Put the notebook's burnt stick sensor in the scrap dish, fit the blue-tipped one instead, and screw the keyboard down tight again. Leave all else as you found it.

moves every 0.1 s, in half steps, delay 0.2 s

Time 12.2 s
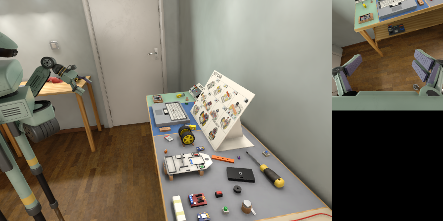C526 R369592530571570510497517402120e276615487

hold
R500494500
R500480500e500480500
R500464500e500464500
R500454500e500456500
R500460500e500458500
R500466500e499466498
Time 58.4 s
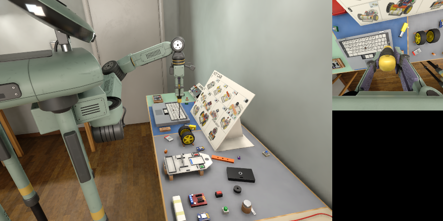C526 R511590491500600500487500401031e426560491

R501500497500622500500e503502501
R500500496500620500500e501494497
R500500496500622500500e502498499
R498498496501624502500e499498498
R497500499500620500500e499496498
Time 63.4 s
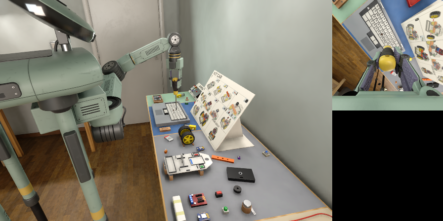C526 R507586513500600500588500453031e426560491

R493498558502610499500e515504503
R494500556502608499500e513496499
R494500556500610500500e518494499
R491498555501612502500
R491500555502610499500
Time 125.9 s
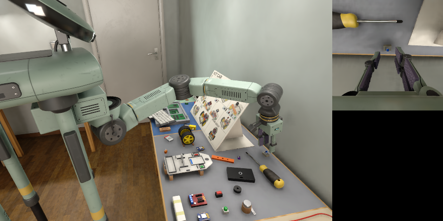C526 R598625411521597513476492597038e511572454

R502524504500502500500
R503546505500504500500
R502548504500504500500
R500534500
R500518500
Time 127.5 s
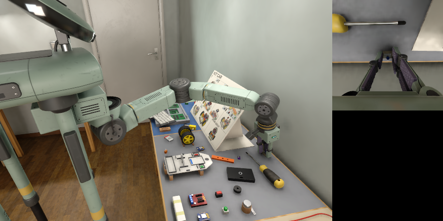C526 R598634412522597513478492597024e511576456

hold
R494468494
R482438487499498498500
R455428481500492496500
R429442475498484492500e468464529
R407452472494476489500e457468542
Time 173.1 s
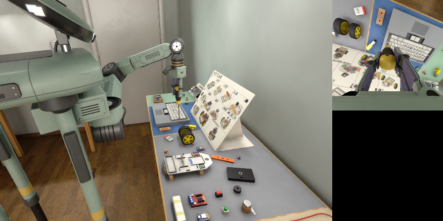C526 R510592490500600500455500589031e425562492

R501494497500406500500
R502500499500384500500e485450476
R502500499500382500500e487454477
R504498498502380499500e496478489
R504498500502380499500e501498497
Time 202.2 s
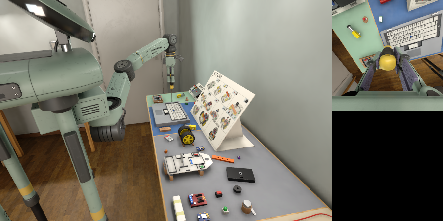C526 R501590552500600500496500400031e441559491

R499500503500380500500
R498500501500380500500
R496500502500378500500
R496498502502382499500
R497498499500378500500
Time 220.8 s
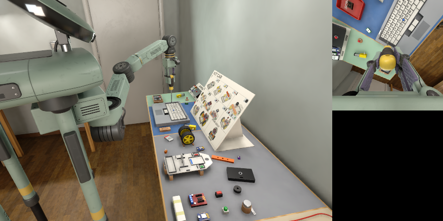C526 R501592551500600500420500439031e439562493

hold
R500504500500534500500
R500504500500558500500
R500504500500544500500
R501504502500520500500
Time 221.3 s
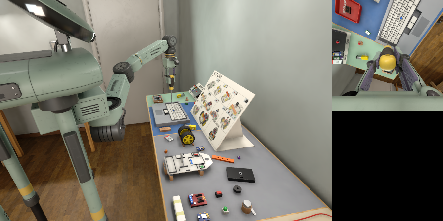C526 R501592551500600500414500449031e439562493

hold
hold
R502492499500496500500
R503478496500486500500
R505456484502484499500
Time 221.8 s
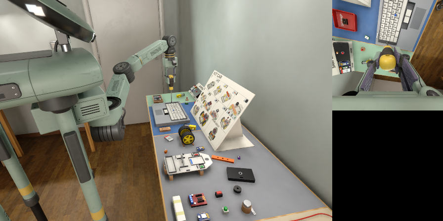C526 R501592551500600500406500465031e439562493

R507444464505486497500
R515454428508480493500
R523474396509472488500
R524484382508468486500
R526486378508466486500
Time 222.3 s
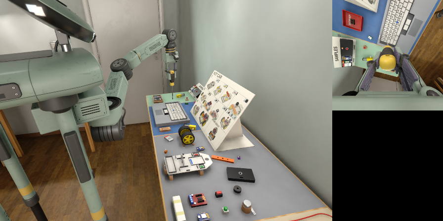C526 R503582543502600504412504453031e435557491

R526488381507466487500
R526488378504466486500e477496495
R526488378503466485500e487498498
R527492383501464486500e501502502
R526492381499464487500e513500502
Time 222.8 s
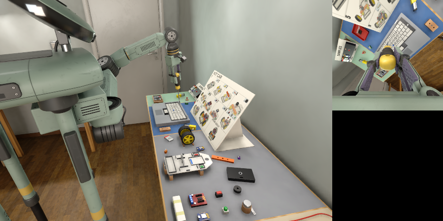C526 R509579511512598515432519429031e420553487

R528492382498464485500e518486495
R529494379498462483500e524480494
R526496378496462484500e538486499
R526496381493464483500e542478493
R526498381493464483500e554482495
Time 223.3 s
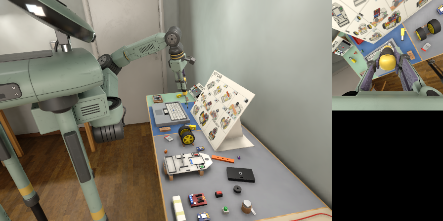C526 R516577479519596522462528412031e423550486

R525498379491464484500e569488496
R525500379490464482500e582492496
R526502378489462483500e594492492
R528504382489462483500e598490483
R534506383487464484500e606490473
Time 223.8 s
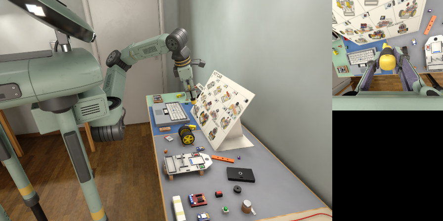C526 R523576447526594524499525403031e439546485

R537508386487464484500e613494465
R545510391490464485500e619498455
R550514397490466485500e621508447
R561520412491468487500e604508445
R569524435491470489500e593518449
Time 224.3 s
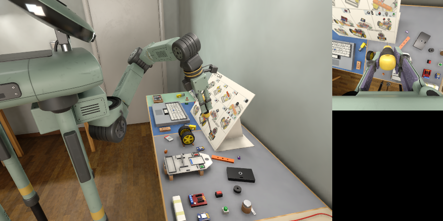C526 R532578416530592524534513407031e468543476

R582528462494472489500e574520457
R591536482494474489500e557516462
R596540500497476490500e543514470
R593542511498478492500
R569546517499484494500
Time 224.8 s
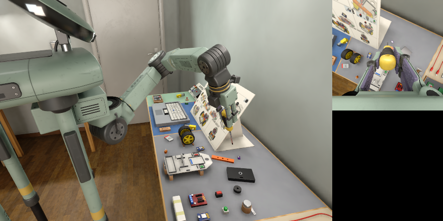C526 R551585400532591527559504419031e491547462

R541550521498492496500
R518544520
R507538512499498498500
R501528497500494500500
R498518488500490500500
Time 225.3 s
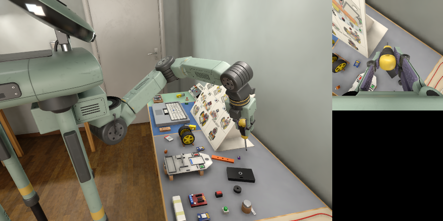C526 R567598404531590530568500427031e497552460

R498512483500486500500
R497512481498482501500
R500514479497480504500
R502516474496478505500
R504520470496476502500
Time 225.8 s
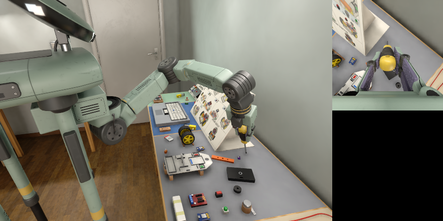C526 R566602401529589534576500435032e501552456

R508522468496472502500
R511524466496470502500
R516528464496466502500
R524530461496464500500
R531534460496462500500
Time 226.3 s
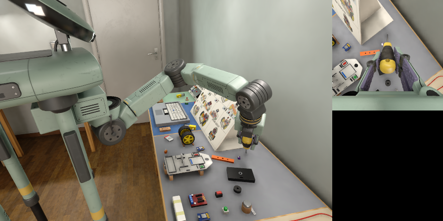C526 R568607393519590539589501454032e508554446

R535536465496462500500e532524439
R540534469497462499500
R545534473496462497500
R546538477496460497500
R547538486496462497500
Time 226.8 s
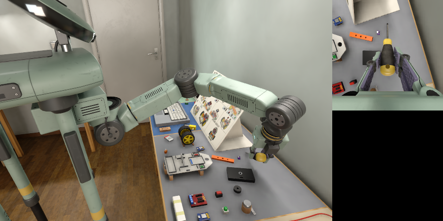C526 R576615383504591541599501488032e518560429

R545534491497468499500
R536532494497478499500
R522530495498486496500
R511528496498494496500
R504524495
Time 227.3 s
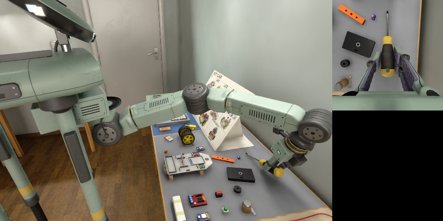C526 R587625379491592538598501520032e523570413

R502526495497500499500
R502530495
R501522497
hold
hold
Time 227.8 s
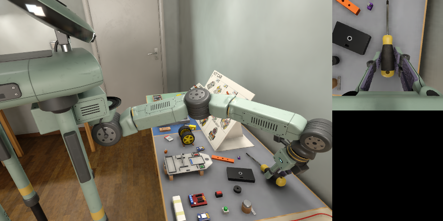C526 R589632378491592538597500523032e524574412

hold
R500500500497500499525
hold
hold
R502500499500500500500
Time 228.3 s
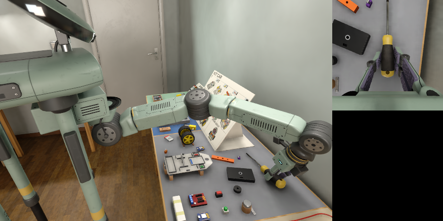C526 R589633378491593537597500523031e524575412

hold
hold
hold
hold
hold
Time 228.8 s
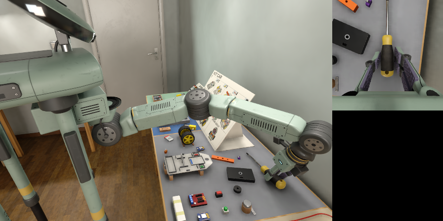C526 R589633377491593537597500523039e525575412

hold
hold
hold
R501462490
R501422481500502500524
R490406478497506495500
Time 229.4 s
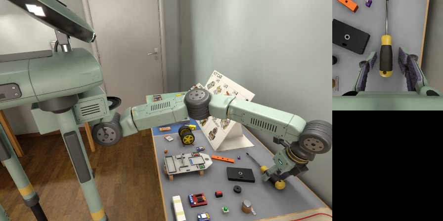C526 R589633377491593537597500523057e525575412

R473418485494510489500
R455440497491516484500
R438458504487520480500
R424464508485524476500
R409462509483528473500e443458628
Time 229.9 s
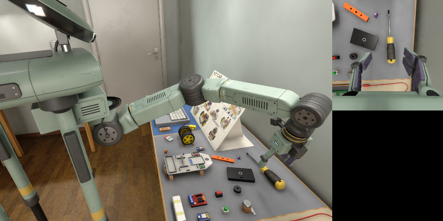C526 R583612374503595532599492514081e520562418

R400458509481532469500e443490629
R398456510478532469500e439506625
R409462509480528472500e446520605
R446478505490516485500e472518557
R482496501496506497500
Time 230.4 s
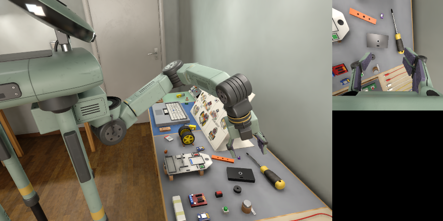C526 R558601376536593511593465491081e506555451

R502502499
hold
hold
hold
hold
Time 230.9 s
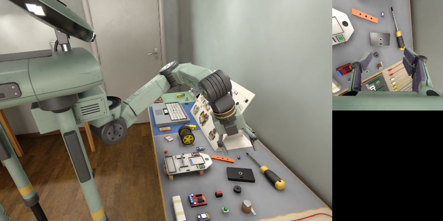C526 R553599377540591506591461488081e502557458

hold
hold
hold
hold
hold
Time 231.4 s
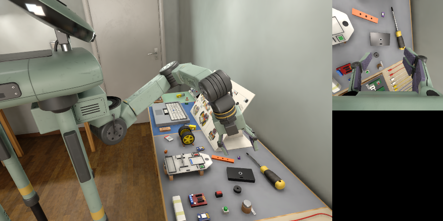C526 R553600377540591506591461488081e502557458

hold
hold
hold
hold
hold
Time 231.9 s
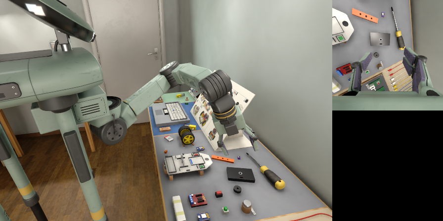C526 R554600377540591506591461488081e502557458

done
